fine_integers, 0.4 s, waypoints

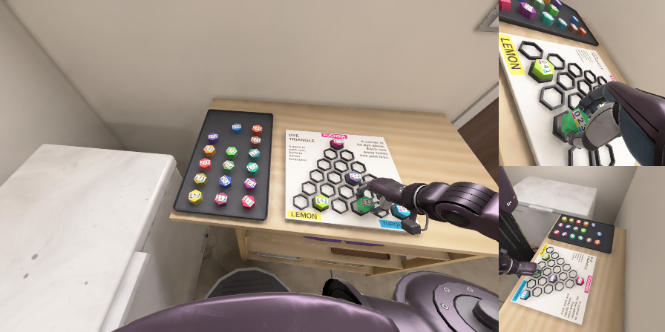R 309 -346 905, 0 0 -100, 95 32 0, 31, tips 13 17 104, 20 60 106, 5 61 105, -9 36 47, -18 35 43. Base. Camera 121 -9 1385, 57 -4 -82, -8 -100 0
30914,-34615,90510,-18368,-25454,39,3071,1271,1725,10447,1962,6048,10578,532,6066,10515,-884,3589,4684,-1828,3501,4303,0,0,0

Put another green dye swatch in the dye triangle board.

30911,-34628,90116,-18365,-25458,44,1582,1375,3097,10176,1881,5215,10357,507,5500,10347,-902,3609,4644,-1794,3502,4318,5,-1,-2
